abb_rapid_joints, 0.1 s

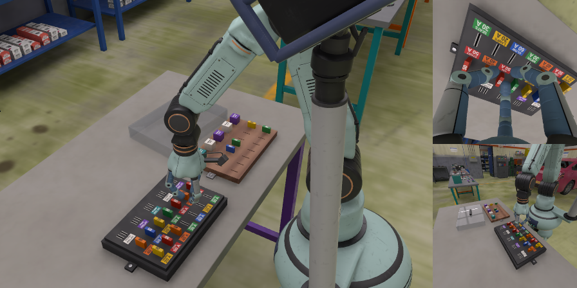R joints -18 6 132 -3 36 -70, 308 102 99, -1 0 -100, 0 100 0, 21, tips 0 -19 146, 15 10 146, -15 10 145. Torso joints 289. Base. Camera -170 766 904, 40 -68 -62, -86 -51 0
MoveAbsJ [-17.7,6.0,132.4,-3.0,35.7,-70.1], vmax, fine, tool0;
g_MoveTo 20.8;
Set_thumb [0.0,-19.0,146.1];
Set_index [15.2,10.0,145.7];
Set_middle [-15.0,10.1,145.5];
Set_torso [288.7];
Set_base [0.0,0.0,0.0];

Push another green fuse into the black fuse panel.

MoveAbsJ [-8.7,5.1,133.5,-1.4,35.2,-80.3], vmax, fine, tool0;
g_MoveTo 23.5;
Set_thumb [0.0,-18.7,146.1];
Set_index [16.8,10.0,146.0];
Set_middle [-16.8,10.2,146.6];
Set_base [-0.2,0.1,0.0];
